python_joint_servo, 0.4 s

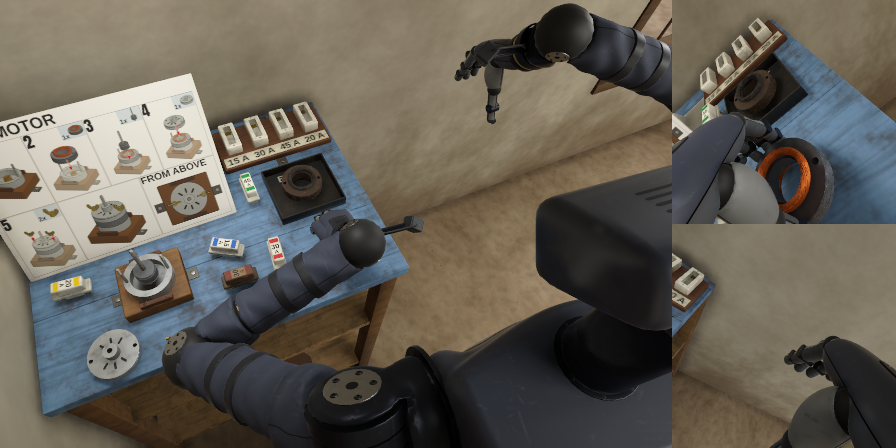R joints 100 48 -77 111 71 -90 61, 544 -179 271, 0 0 -100, 100 0 0, 96, tips 15 -12 123, 21 106 124, 4 106 125, -13 107 122, -28 104 102. L joints 44 37 -59 136 25 -105 71, 425 113 56, -1 -1 -100, -100 -2 1, 81, tips 15 -1 125, 22 -97 126, 4 -97 126, -13 -94 121, -28 -94 108. Torso joints 647. Base. Camera 16 292 844, 50 -20 -84, -32 -95 3
right.servo_j([1.747, 0.836, -1.337, 1.941, 1.239, -1.569, 1.068])
right.gripper.move(0.096)
right.move_thumb(0.015, -0.012, 0.123)
right.move_index(0.021, 0.106, 0.124)
right.move_middle(0.004, 0.106, 0.125)
right.move_ring(-0.013, 0.107, 0.122)
right.move_little(-0.028, 0.104, 0.102)
left.servo_j([0.763, 0.644, -1.029, 2.366, 0.440, -1.837, 1.242])
left.gripper.move(0.081)
left.move_thumb(0.015, -0.001, 0.125)
left.move_index(0.022, -0.097, 0.126)
left.move_middle(0.004, -0.097, 0.126)
left.move_ring(-0.013, -0.094, 0.121)
left.move_little(-0.028, -0.094, 0.108)
torso.move(0.647)
base.move(0.000, 0.000, 0.000)

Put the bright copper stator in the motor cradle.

right.servo_j([1.747, 0.836, -1.337, 1.945, 1.238, -1.571, 1.072])
left.servo_j([0.962, 0.827, -0.920, 2.430, 0.764, -1.839, 1.251])
left.gripper.move(0.066)
left.move_thumb(0.017, -0.036, 0.123)
left.move_index(0.020, -0.075, 0.127)
left.move_middle(0.005, -0.086, 0.126)
left.move_ring(-0.013, -0.093, 0.121)
